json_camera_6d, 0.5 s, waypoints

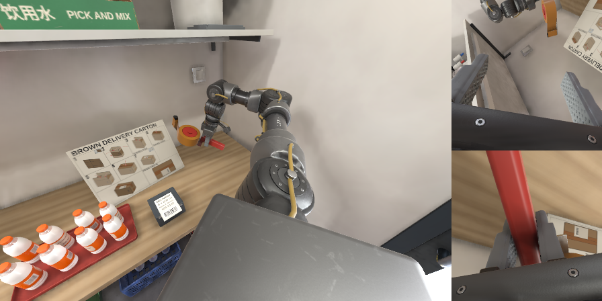R -97 -42 827, -24 70 67, -21 63 -75, 22. L -477 69 230, 56 -32 77, -70 32 64, 84. Base. Head -68 38. Camera 661, 0 -79 -61
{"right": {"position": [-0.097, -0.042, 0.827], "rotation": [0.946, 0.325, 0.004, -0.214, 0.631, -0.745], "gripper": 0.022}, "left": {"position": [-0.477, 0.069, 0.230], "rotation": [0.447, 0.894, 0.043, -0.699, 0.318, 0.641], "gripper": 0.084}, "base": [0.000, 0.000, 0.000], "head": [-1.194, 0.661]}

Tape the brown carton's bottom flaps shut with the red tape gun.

{"right": {"position": [-0.191, -0.106, 0.742], "rotation": [0.817, 0.139, 0.559, 0.168, 0.871, -0.461], "gripper": 0.000}, "left": {"position": [-0.476, 0.070, 0.230], "rotation": [0.447, 0.894, 0.044, -0.699, 0.318, 0.640], "gripper": 0.084}, "base": [0.000, 0.000, 0.000], "head": [-1.194, 0.661]}
